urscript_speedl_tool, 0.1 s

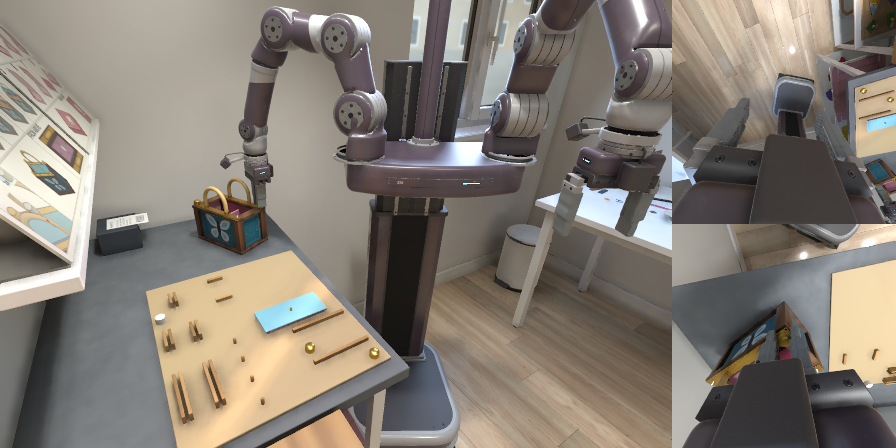R -231 437 1008, 0 100 -1, 51 0 -86, 20. L 417 253 502, 0 100 0, -100 0 -1, 94. Base. Camera 578, 1 45 89, 100 -1 0

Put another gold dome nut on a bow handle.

speedl(in_tool([0.000, 0.000, 0.000, 0.00, 0.00, 1.77]), a=5) # right
rq_move(208) # right
speedl(in_tool([0.000, 0.000, 0.000, 0.00, 0.00, 0.00]), a=5) # left
rq_move(0) # left
set_base([0.000, 0.000, 0.00])
